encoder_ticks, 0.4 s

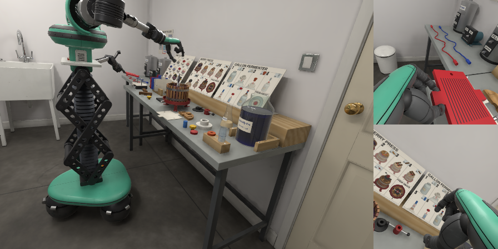R joints 33 87 -40 140 18 -53 77, 466 -258 1148, 51 0 -86, 86 0 51, 32, tips 15 14 124, 15 79 125, 6 44 74, -10 40 66, -22 39 59. L joints -8 16 48 95 16 -45 63, 367 664 935, 73 0 -69, 1 -100 2, 14, tips 13 -26 124, 15 -64 126, 7 -45 63, -10 -43 56, -22 -42 50. Torso joints 379. Base. Camera -87 -1326 1184, 49 80 -35, 87 -49 10
2420,3042,1593,3641,2248,1440,2930,32,15,14,124,15,79,125,6,44,74,-10,40,66,-22,39,59,1954,2229,2600,3131,2230,1541,2769,14,13,-26,124,15,-64,126,7,-45,63,-10,-43,56,-22,-42,50,379,0,0,2048

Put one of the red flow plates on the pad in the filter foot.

2419,3044,1592,3641,2246,1442,2933,32,15,14,124,15,80,125,6,44,74,-10,40,66,-21,39,59,2063,2253,2554,3016,2161,1588,2808,0,20,-63,108,23,-27,107,7,-45,62,-10,-43,55,-21,-42,50,379,0,0,2048
